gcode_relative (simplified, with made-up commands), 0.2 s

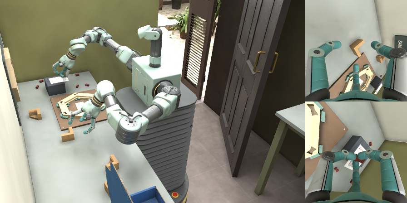R 479 -403 150, 51 -22 -83, 21 -91 37, 7, tips 0 -8 132, 12 6 132, -12 6 132. L 487 96 119, 57 -15 -81, 82 5 57, 83, tips 0 49 146, 43 -25 146, -43 -25 147. Base. Camera 703 1248 1013, -40 -74 -55, -89 45 5

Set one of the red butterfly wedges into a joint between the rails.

T1 G91 G1 X4.8 Y48.3 Z0.4 A2.3 B1.3 C2.5 S0.0
T2 G91 G1 X0.0 Y0.0 Z0.0 A0.0 B0.0 C0.0 S82.3
